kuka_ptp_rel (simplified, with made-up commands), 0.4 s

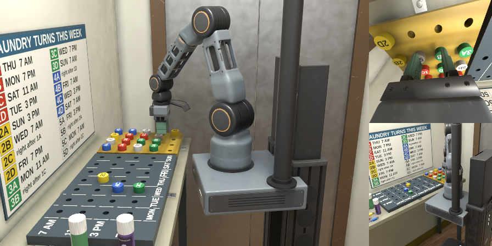R joints 50 10 128 1 41 -40, 280 -261 80, 1 1 -100, 19 98 1, 45. Torso joints 540. Base. Camera 328 1158 540, -9 -95 -29, -99 10 -2

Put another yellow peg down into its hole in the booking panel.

PTP_REL {A1 11.15, A2 5.36, A3 -6.67, A4 -0.02, A5 1.37, A6 -11.12}
